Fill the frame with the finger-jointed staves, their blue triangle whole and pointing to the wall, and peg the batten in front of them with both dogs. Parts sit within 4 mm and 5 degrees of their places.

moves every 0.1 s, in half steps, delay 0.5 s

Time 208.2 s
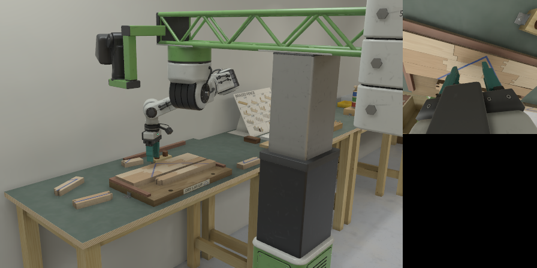C516 R446649685500600499542501591056e523560667

R466500547500578500500e456510509
R466500547500578500500e454514508
R466498550501578498500e453514505
R465500552500578500500e449514505
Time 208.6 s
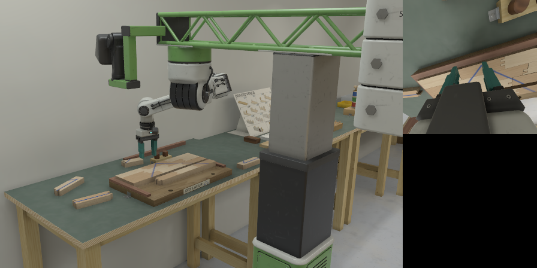C516 R439649695500600500585500553056e516564669

R463500552502578501500e444512505
R461500556503578499500e436510502
R459504559500576500500e424512500
R460508558500566500500e420516495
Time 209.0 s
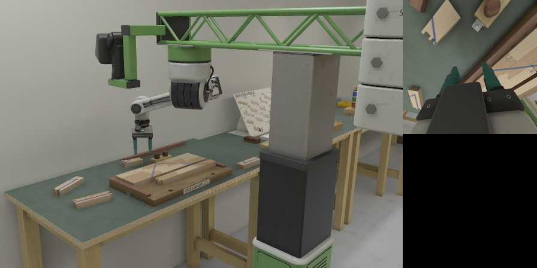C516 R432648705500600500600500497056e505567670

R464512551502554501500e420514495
R475516534503534499500
R490518517503516499500
R497512505
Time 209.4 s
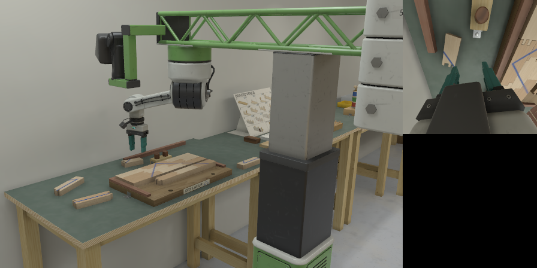C516 R424649717500600500582500442056e491570671

R499504502
R500500500500500500500
hold
hold
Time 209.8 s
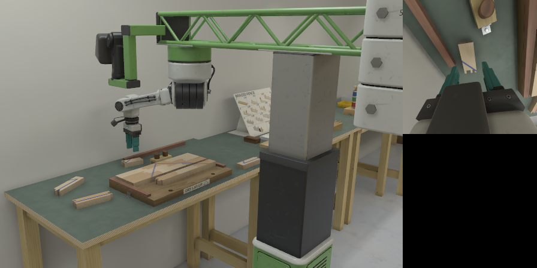C516 R417652726500600500558500418056e478572670

R503522499
R503544499
R501558498
R500556500
R500548500
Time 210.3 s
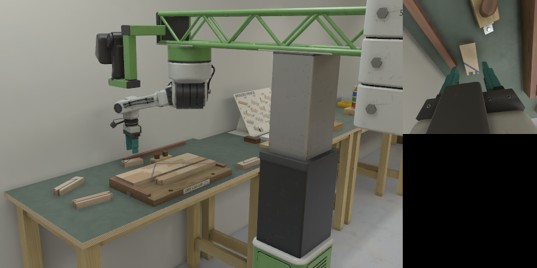C516 R417653727500600500557500418056e478573669

R502534501
R500518500
hold
hold
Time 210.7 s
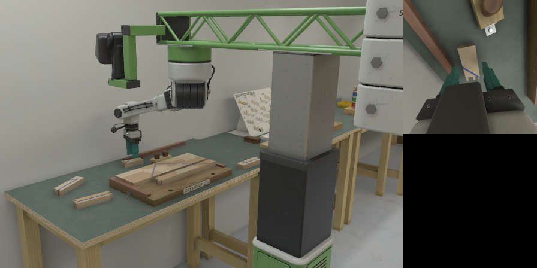C516 R417663726500600500557500418056e474580667

R500498500500500500460
R502498501500500500460
R500498500500500500460
hold
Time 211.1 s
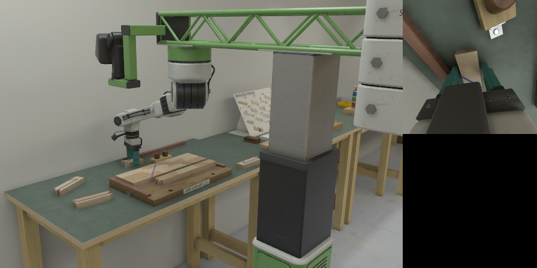C516 R417669727500600500557500418056e472583666

hold
R501500498500500500460
R501500498500500500490
R500500500500500500490
R500500500500500500490
hold
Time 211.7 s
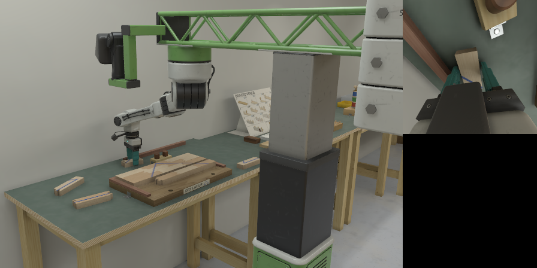C516 R417669727500600500557500418043e471583666

hold
hold
hold
hold
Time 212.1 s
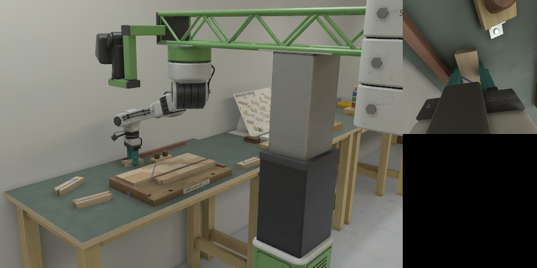C516 R417669727500600500557500418041e472583666

R500484500
R500466500e517474510
R502444501e526462515
R500432500e526462515
R500432500e523462513
R500440500e517464510
R500456500
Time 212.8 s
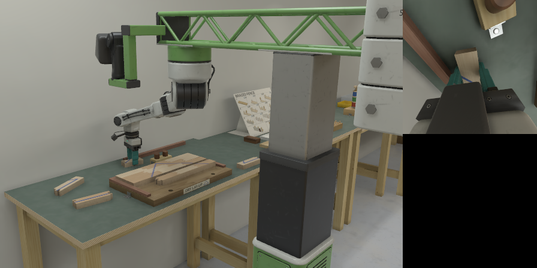C516 R417667726500600500557500418041e473580667

R501472498
R501486498
hold
hold
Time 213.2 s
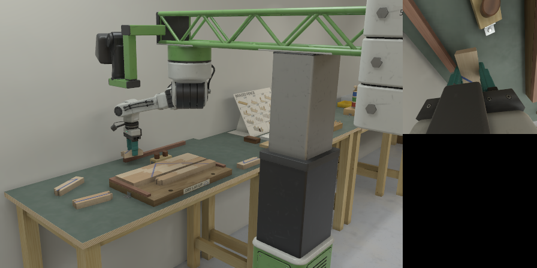C516 R417654727500600501557500418041e478572670

hold
B497503500
B490510500
B481519500
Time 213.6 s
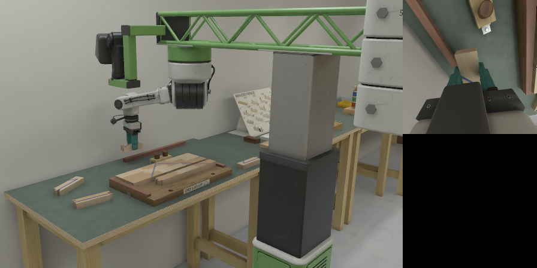C516 R417649727500600500557500418041e480570670

B475525499
B475524499
B481519500
B490510500
hold
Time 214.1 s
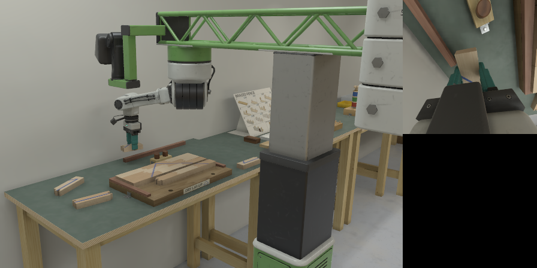C516 R418649722500600500557500418041e480570664

hold
hold
R498498499
hold
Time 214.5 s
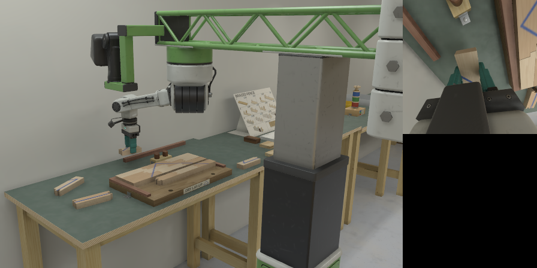C516 R418648709500600500557500418041e480570652

hold
R507498483500494500500
R514498464500486500500
R521498447500466500500
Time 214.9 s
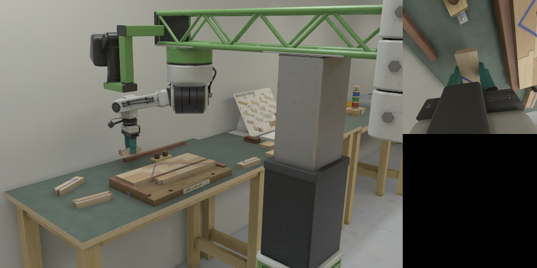C516 R418649709500600500556500417041e480570652

R524500438500442500500e567490504
R526500434500428500500e566488501
R524498438498426499500e557490498
R522498441498424499500e548492497
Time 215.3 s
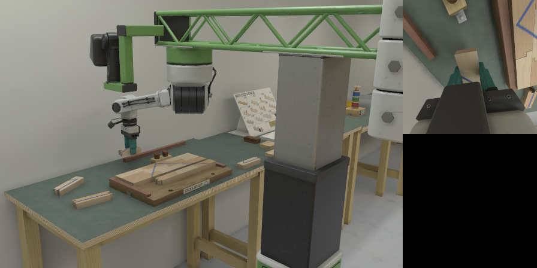C516 R419649705500600501560500420041e485570653

R520498445498422499500e540486498
R521500447500424500500e541486496
R520498449500424500500e534488497
R520500449498424499500e533488496
